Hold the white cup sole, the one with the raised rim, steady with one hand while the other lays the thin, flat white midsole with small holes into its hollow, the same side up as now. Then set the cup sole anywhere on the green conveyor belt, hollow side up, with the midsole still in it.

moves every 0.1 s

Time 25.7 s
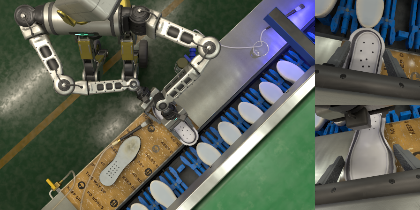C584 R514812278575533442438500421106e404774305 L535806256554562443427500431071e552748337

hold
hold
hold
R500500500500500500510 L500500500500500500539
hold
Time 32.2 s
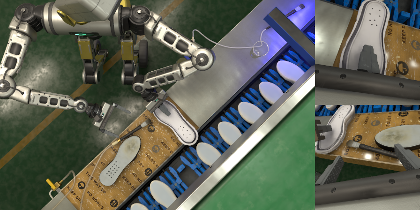C584 R463803264580546462457500410110e355748299 L516809277559558444431500427000e547749327

hold
L501498498500500500540
L503496497500500499540
L507495493499501499540
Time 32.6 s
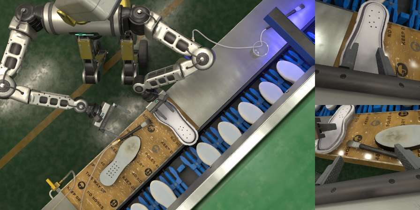C584 R463803264580546462457500410110e355748299 L517808276560557444431500427049e547749327

L511496489498502498540
L516495484497502497540
L519495480496503496532e504499509
L517500483497503497500e503499507
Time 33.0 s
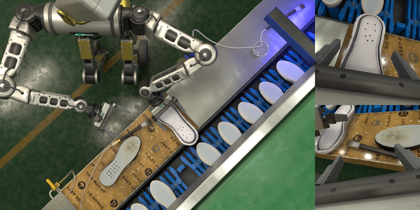C584 R463803264580546462457500410110e355748299 L524806268560552439429500430110e549749331

L512506488498502498500
L507510493498501499500
L503513497
L500513499
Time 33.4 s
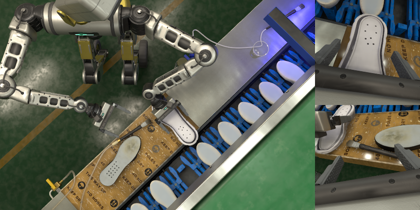C584 R463803264580546462457500410110e355748299 L526811266560550437428500431110e549750331

L500511500
L500507501
hold
hold
L500500500500500500460
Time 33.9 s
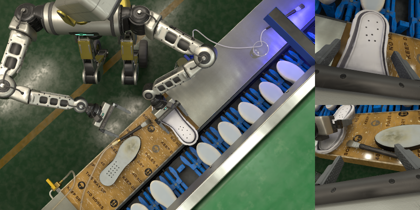C584 R463803264580546462457500410110e355748299 L526813266560550437428500431110e549751330

L500500500500500500460
L500500500500500500460
L500500500500500500490
L500500500500500500490
L500500500500500499490
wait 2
R500499500 L500499500
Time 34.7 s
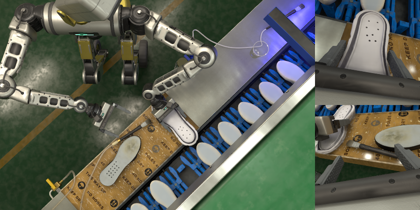C584 R463803264580546462457500410110e355748299 L526813266560549437428500431088e549751330

R500494500e501492500 L500495500e499493499
R500488500e501485500 L500488500500500500500e500486499
R500481501e501480500 L500481500e500480500
R500477500e500477500 L500476500e501480502
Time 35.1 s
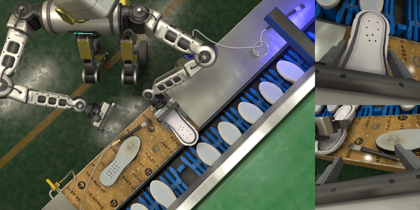C584 R463798264580546462457500410110e355742299 L526808266560550437428500431088e549746330

R500476500e500476500 L499475500e501480502
R500477500e500477500 L500476500e500478501
R500479500e500479500 L500478500e500479500
R500480500e500480500 L500479500e500479500
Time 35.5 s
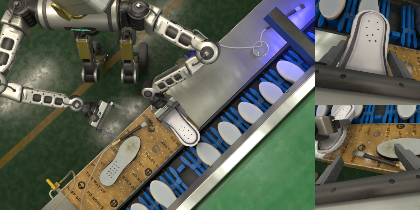C584 R463788264580547462457500410110e356731299 L526798266560550437428500431088e549737331

R500480500e500480500 L500479500e500479500
R500482500e500481500 L500481500e500481500
R500481500e500481500 L500481500e500481500
R500481500e500482500 L500482500e500481500
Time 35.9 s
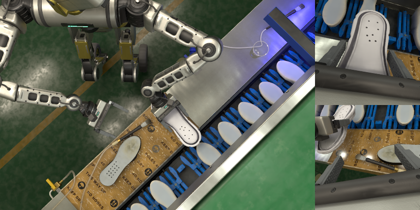C584 R463779264580547462457500410110e356723299 L526789266560550437428500431088e549728331

R500483500e499483500 L500483500e500483500
R500483500e500483500 L500483500e500483500
R500483500e500483500 L500482500e500483500
R500483501e500483500 L500483500e500483500
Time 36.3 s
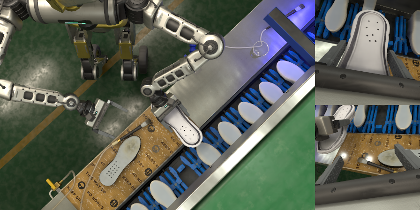C584 R463771264580546462457500410110e356715299 L526781266560550437428500431088e549720331

R500483500e500483500 L500483500e500483500
R500484500e500484500 L500484500e500484499
R500486500e500486499 L500485500e499483499
R500490500e499490499 L500489500e499484498
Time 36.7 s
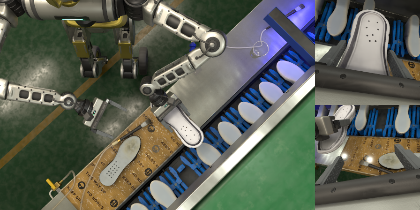C584 R463764264580547462457500410110e356708299 L526774266560550437428500431088e549713330

Re498495500
hold
hold
R500498500
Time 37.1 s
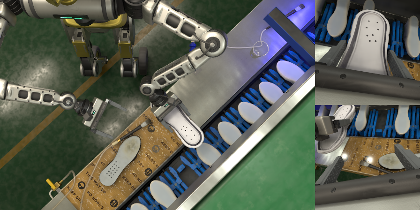C584 R463763264580547462457500410110e356707299 L526774266560550437428500431088e549711330

hold
L500498500
L502490500
L505480500
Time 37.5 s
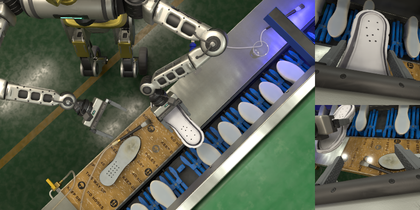C584 R463763264580547462457500410110e356707299 L527772266560550437428500431088e549711331

L509469500e511499522
L512460500e513497527
L514453500
L515449499
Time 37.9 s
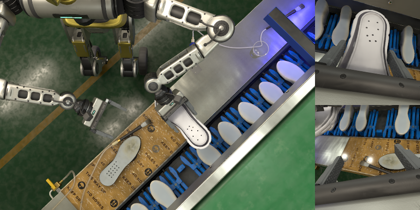C584 R463763264580546462457500410110e356707299 L532755265560550437428500431088e554709342

L515449500
L516448499
L518449497499500499500
L522453495
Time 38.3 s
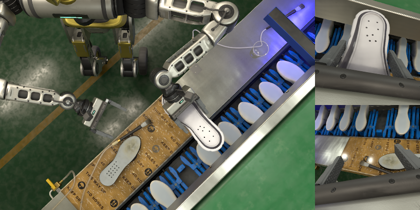C584 R463763264580546462457500410110e356707299 L539733265560550437428500431088e557708350

L529461489
L536470482
L542482477
L544492474
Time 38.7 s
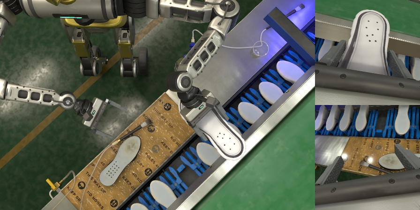C584 R463763264580546462457500410110e356707299 L554720258560550437428500431088e557708353

L545499472
L545502471e497494492
L544503472
L544501472
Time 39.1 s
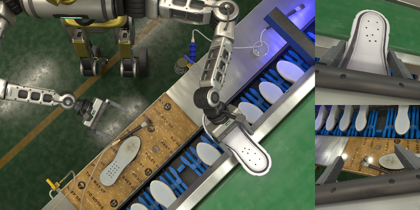C584 R463763264580547462457500410110e356707299 L574720245560550437428499431088e556706349

L544503471
L544503471
L543504471
L541506472501500500500
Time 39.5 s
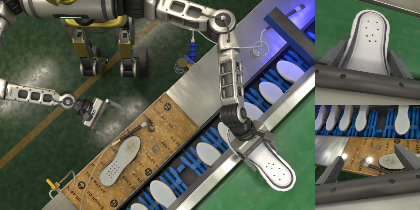C584 R463763264580546462457500410110e356707299 L593721233559550437428499431088e552703339

L534511474502500501500
L526515477502500501500
L517514483502500501500
L510512488
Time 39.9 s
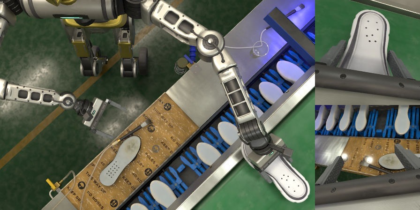C584 R463763264580547462457500410110e356707299 L606727224558553439428500431088e543704323

L504507493
L501503498500499500500
hold
hold
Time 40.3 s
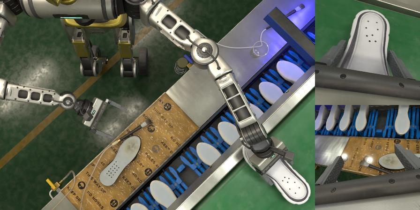C584 R463763264580546462457500410110e356707299 L607728222559553439428500431088e540705318

L499504499
L499508499501501500500
L500510500
L500509500
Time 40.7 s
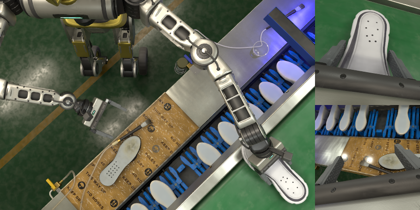C584 R463763264580547462457500410110e356707299 L607731222558554439427500431088e540706318

hold
L499501500
hold
hold
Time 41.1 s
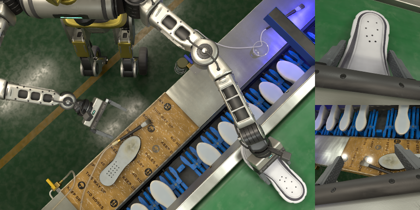C584 R463763264580546462457500410110e356707299 L607733222558554439428500431088e540707319

L500500500500500500522
hold
hold
hold
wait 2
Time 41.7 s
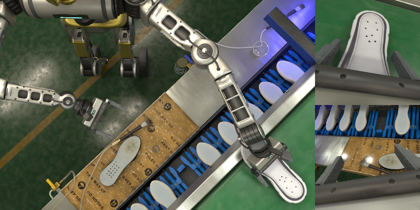C584 R463763264580546462457500410110e356707299 L607733222558554439427500431110e540707319

L500499501
L496492504
L491484509500500500491
L484482517
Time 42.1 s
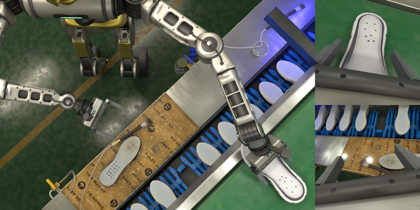C584 R463763264580546462457500410110e356707299 L604728225558554439428500431101e543704323

L478484523500500500480e523490537
L472489528e522496540
L466495533499500500500e520502542
L464498536499500500485e517509539
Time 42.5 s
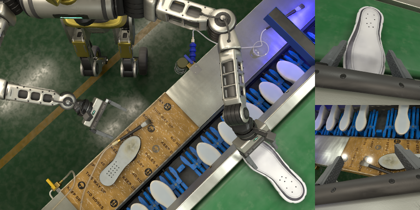C584 R463763264580546462457500410110e356707299 L591724238559553439428500431072e553702341

L463500536500500500500
L469504530500500500495
L478514521
L488519511
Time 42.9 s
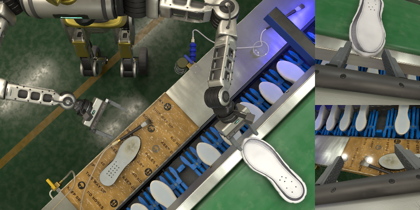C584 R463763264580546462457500410110e356707299 L579728249559553438428500431066e557709353

L496520504
L500515501
hold
L500502500
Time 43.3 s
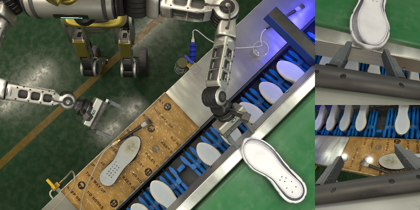C584 R463763264580546462457500410110e356707299 L578733250559553439428500431066e558710354

hold
hold
L505500495
L510500490
L511501487
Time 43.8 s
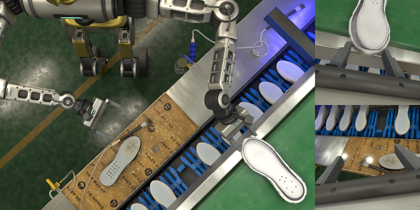C584 R463763264580546462457500410110e356707299 L581733247559553439428500431066e557710353

L511501487
L513501487500500500497
L514501487
L513502487
